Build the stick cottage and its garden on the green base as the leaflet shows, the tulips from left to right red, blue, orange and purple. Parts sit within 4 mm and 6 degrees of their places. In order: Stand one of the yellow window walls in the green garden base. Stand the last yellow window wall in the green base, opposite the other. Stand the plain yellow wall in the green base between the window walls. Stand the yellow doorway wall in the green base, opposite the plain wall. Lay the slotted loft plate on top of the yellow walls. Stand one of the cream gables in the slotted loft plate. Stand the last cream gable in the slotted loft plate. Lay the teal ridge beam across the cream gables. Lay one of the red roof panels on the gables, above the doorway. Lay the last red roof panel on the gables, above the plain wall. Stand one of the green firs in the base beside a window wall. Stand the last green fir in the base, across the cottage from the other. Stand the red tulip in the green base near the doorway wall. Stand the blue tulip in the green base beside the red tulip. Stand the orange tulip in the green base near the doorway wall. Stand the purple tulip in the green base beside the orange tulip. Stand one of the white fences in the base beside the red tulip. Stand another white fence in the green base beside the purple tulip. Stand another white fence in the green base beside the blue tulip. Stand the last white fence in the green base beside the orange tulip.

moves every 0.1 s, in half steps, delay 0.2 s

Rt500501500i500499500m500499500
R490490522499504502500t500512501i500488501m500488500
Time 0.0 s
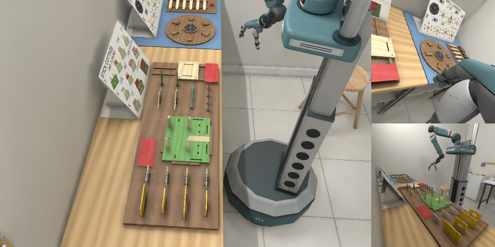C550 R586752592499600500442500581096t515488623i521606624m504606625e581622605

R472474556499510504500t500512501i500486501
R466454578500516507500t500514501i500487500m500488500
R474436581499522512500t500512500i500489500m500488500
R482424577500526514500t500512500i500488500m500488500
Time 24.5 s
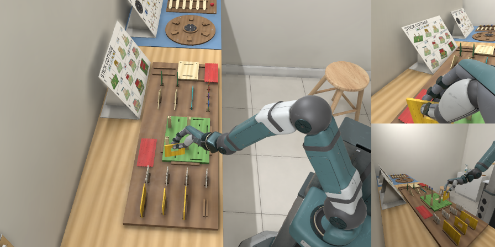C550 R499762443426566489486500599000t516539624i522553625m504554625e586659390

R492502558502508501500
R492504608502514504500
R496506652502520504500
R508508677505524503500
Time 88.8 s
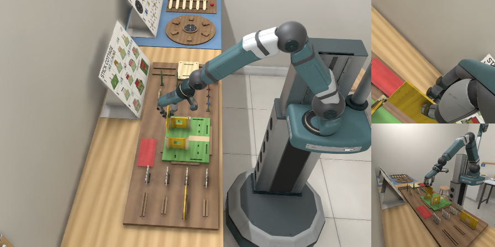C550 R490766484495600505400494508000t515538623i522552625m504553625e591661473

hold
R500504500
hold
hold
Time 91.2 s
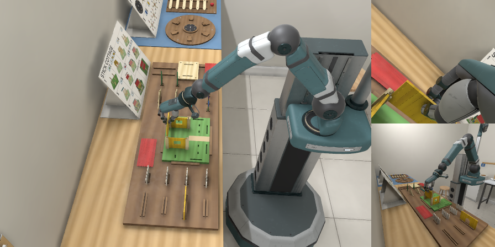C550 R490776485490599505401490509000t515538623i522552625m504553625e586665474

R500544500
R500534500
R500522500
R502510501
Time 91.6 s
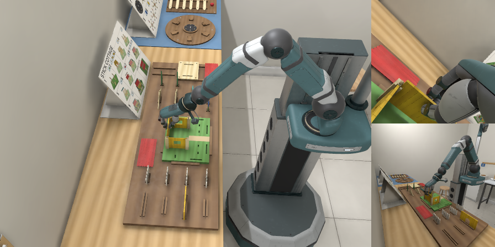C550 R490786485490599505401490509000t515538623i522552625m504553625e581669475

R502504501t502511497
hold
R500500500
Rt501508498i499495499m500497499
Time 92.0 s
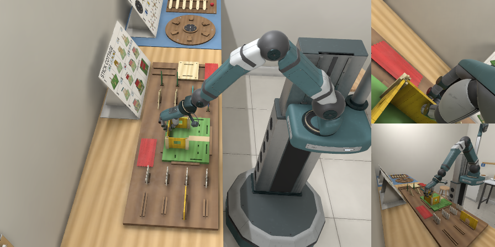C550 R490789485490599505401490509000t515538623i522552625m504553625e579671475

Rt500503499i500498499m500499499
Rt500499500i500501500m500501500
Rt500497500i500503500m500503500
Rt500495500i500505500m500505500
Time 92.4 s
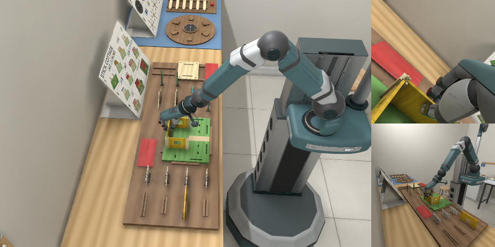C550 R490789485490599505401490509000t515538624i521553626m504554625e579671475

Rt500493500i500509500m500507500
Rt500497500i500507500
Rt500499500
R500496500
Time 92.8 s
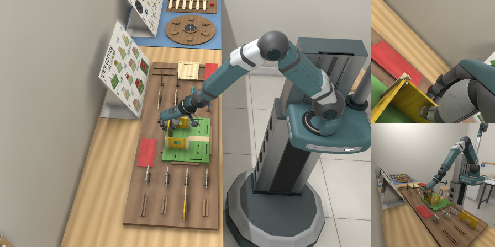C550 R490789485490599505401490509011t515533624i522558625m504559625e579671475

R500480500
R503460499
R507446500
R511444498
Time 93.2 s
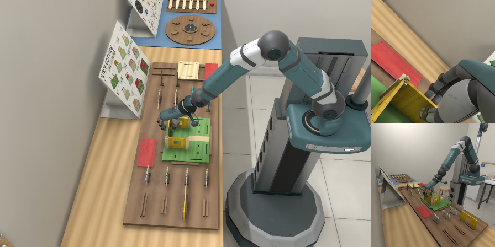C550 R490787485490599505401490509016t515532624i522562626m504562625e580670475

R508462498
R506486499500500500500
hold
hold
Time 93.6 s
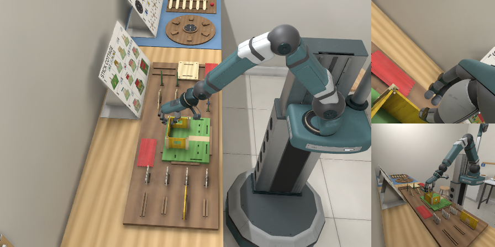C550 R492777485490599505401489509016t515532624i522562626m504562625e586664474

hold
B506500500
B517500500
B531500500
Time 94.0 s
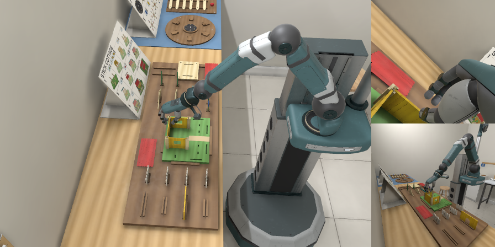C550 R492777485490599505401489509016t515532624i522562626m504562625e587664474

B542500500
B552500500
B559500500
B565500500
